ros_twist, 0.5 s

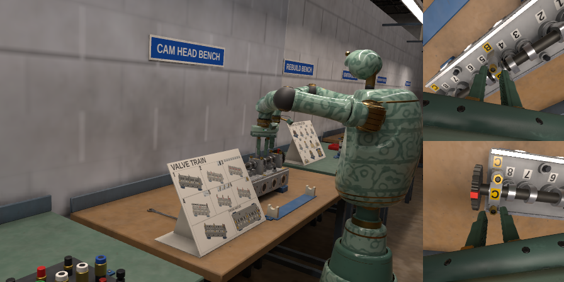R 478 -131 215, 0 0 -100, -9 100 0, 22. L 481 76 215, 0 0 -100, 91 42 0, 22. Base. Camera 119 1770 534, 33 -93 -16, -94 -35 6

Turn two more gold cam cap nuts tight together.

right_twist: {linear: {x: 0.003, y: -0.001, z: -0.026}, angular: {x: 0.00, y: 0.00, z: 0.00}}
right_gripper: {position: 0.022}
left_twist: {linear: {x: -0.002, y: 0.000, z: -0.025}, angular: {x: 0.00, y: 0.00, z: 0.00}}
left_gripper: {position: 0.022}
cmd_vel: {linear: {x: 0.000, y: 0.000}, angular: {z: 0.000}}
